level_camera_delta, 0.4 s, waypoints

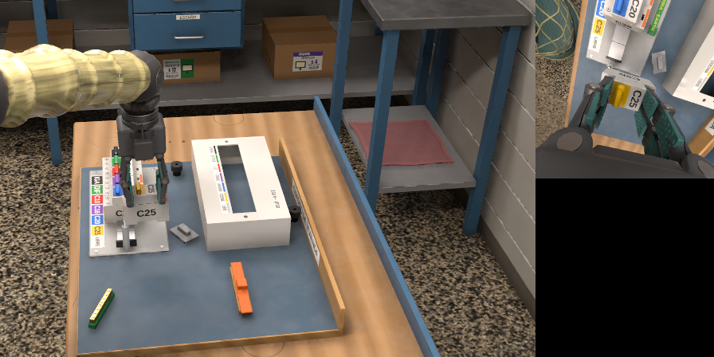R -191 874 1264, 1 100 -1, 98 -1 21, 44. Camera 1050, 2 55 83, 100 -4 0

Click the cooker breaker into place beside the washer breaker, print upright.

R453531563501504501490
